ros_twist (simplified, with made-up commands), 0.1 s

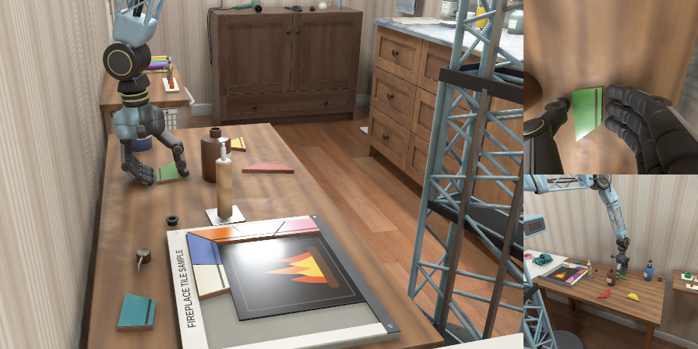R 540 -477 16, -9 2 -100, 96 -27 -9, 59, tips 0 -81 176, 30 1 172, 0 1 172, -30 1 172. Camera 825 638 514, -43 -81 -41, -89 46 1

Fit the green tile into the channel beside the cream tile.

twist: {linear: {x: 0.000, y: 0.000, z: 0.000}, angular: {x: 0.00, y: 0.00, z: 0.00}}
gripper: {position: 0.045}
thumb: {thumb_x: 0.000, thumb_y: 0.085, thumb_z: 0.015}
index: {index_x: 0.000, index_y: -0.022, index_z: -0.026}
middle: {middle_x: 0.000, middle_y: -0.022, middle_z: -0.026}
ring: {ring_x: 0.000, ring_y: -0.037, ring_z: -0.027}
